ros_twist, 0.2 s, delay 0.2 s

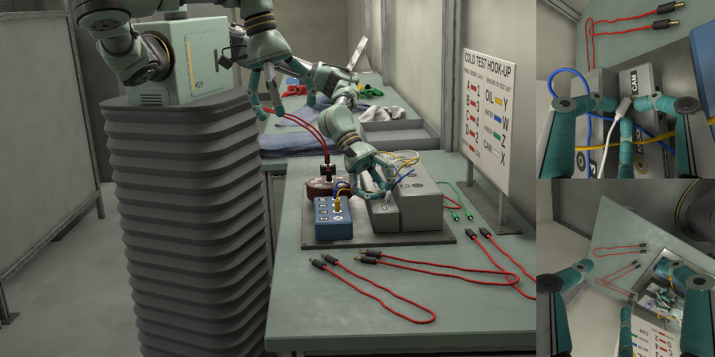R 476 -292 365, 26 -4 -97, -32 94 -13, 100, tips 0 -58 147, 50 29 147, -50 29 146. L 581 20 89, 65 -33 -69, -67 -69 -29, 26, tips 0 21 133, 18 -10 132, -18 -9 132. Base. Camera 971 -1270 561, -46 84 -29, 88 46 -8

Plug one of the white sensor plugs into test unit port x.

right_twist: {linear: {x: 0.000, y: 0.000, z: 0.000}, angular: {x: 0.00, y: 0.00, z: 0.00}}
right_gripper: {position: 0.100}
right_thumb: {thumb_x: 0.000, thumb_y: 0.000, thumb_z: 0.000}
right_index: {index_x: 0.000, index_y: 0.000, index_z: 0.000}
right_middle: {middle_x: 0.000, middle_y: 0.000, middle_z: 0.000}
left_twist: {linear: {x: 0.002, y: -0.001, z: 0.000}, angular: {x: 0.00, y: 0.00, z: 0.00}}
left_gripper: {position: 0.028}
left_thumb: {thumb_x: 0.000, thumb_y: 0.000, thumb_z: 0.000}
left_index: {index_x: 0.000, index_y: 0.000, index_z: 0.000}
left_middle: {middle_x: -0.001, middle_y: -0.008, middle_z: 0.007}
cmd_vel: {linear: {x: 0.000, y: 0.000}, angular: {z: 0.00}}
